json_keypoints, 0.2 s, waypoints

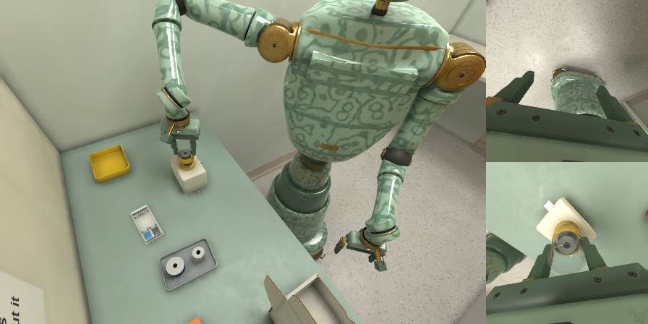R 284 -472 975, -1 0 -100, 23 -97 -1, 49. L 373 175 717, 0 0 -100, 0 -100 0, 110. Base. Camera 784 -182 1554, -65 -12 -75, -23 97 5
{"right": {"points": [284.9, -473.0, 1094.7, 276.2, -438.6, 974.9, 292.1, -506.2, 974.5]}, "left": {"points": [372.7, 175.0, 837.2, 372.6, 110.1, 717.1, 372.6, 240.1, 717.3]}, "base": [0.0, 0.0, 0.000]}

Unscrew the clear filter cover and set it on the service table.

{"right": {"points": [286.5, -475.8, 1131.7, 281.5, -445.6, 1011.9, 289.9, -504.6, 1011.5]}, "left": {"points": [372.5, 175.3, 837.2, 372.4, 110.3, 717.2, 372.4, 240.3, 717.2]}, "base": [-0.1, 0.1, 0.000]}
